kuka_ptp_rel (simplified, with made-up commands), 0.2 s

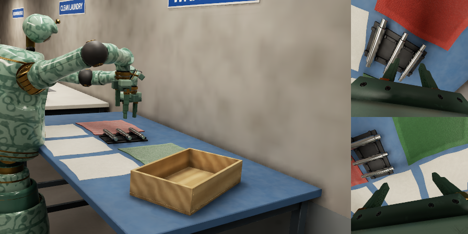R joints 137 50 -118 114 -99 100 -154, 455 -239 202, 0 0 -100, 0 -100 0, 110. L joints 92 -2 -73 60 117 -125 33, 568 -28 112, 0 0 -100, 94 35 -1, 50. Torso joints 258. Base. Camera -56 -1822 496, 43 88 -20, 90 -43 6

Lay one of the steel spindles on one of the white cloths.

L: PTP_REL {A1 -0.23, A2 -4.33, A3 1.80, A4 -7.51, A5 -3.80, A6 1.10, A7 -11.07}
